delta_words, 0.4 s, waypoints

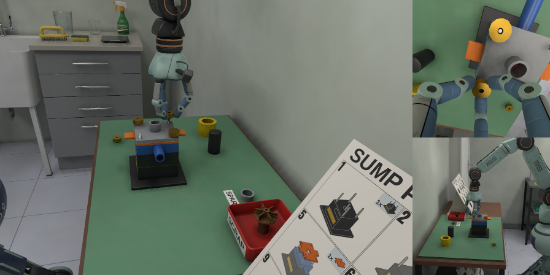R -75 278 690, 0 100 1, -100 0 -2, 20, tips 0 -17 146, 15 9 146, -17 9 146. Base. Camera 435, 3 45 90, 100 -6 0

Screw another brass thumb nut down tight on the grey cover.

R down 4 tipaway 0 close 15t500507497i491497496m509494496
